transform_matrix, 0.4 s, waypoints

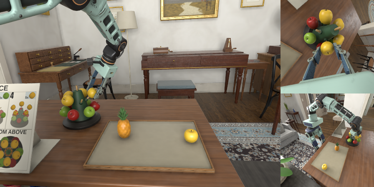R 708 -5 155, 15 54 -83, 45 71 55, 50. Base. Camera -77 -361 417, 93 14 -33, 14 -99 -5
matrix: -0.882 0.446 0.153 0.708 0.452 0.708 0.542 -0.005 0.133 0.547 -0.826 0.155; gripper: 0.050
base: 0.000 0.000 0.000

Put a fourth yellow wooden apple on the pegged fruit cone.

matrix: -0.881 0.447 0.155 0.704 0.455 0.708 0.541 0.002 0.132 0.547 -0.827 0.149; gripper: 0.043
